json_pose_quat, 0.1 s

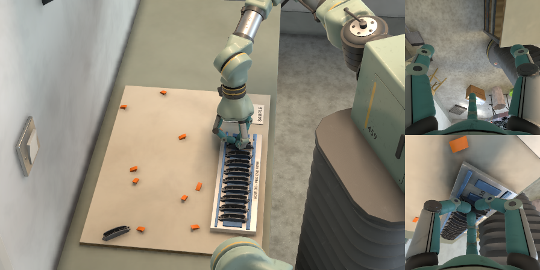R 273 -368 863, 1 23 -97, -90 43 10, 12, tips 0 -12 130, 14 5 133, -14 5 133. L 522 291 1106, 0 0 -100, 0 -100 0, 142, tips 0 82 147, 71 -41 147, -71 -41 147. Base. Camera 722 750 2113, -21 -67 -71, -95 31 -1
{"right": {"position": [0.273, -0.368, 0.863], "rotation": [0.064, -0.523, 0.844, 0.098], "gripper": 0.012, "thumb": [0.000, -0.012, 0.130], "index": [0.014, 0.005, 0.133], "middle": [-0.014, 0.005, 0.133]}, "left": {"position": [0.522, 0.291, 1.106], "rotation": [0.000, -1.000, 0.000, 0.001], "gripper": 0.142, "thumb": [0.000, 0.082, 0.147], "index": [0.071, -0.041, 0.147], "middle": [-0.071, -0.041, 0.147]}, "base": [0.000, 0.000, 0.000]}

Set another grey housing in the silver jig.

{"right": {"position": [0.273, -0.366, 0.861], "rotation": [0.036, -0.522, 0.850, 0.060], "gripper": 0.000, "thumb": [0.000, -0.012, 0.131], "index": [0.008, 0.004, 0.130], "middle": [-0.008, 0.004, 0.130]}, "left": {"position": [0.522, 0.292, 1.106], "rotation": [-0.001, -1.000, 0.000, 0.001]}}
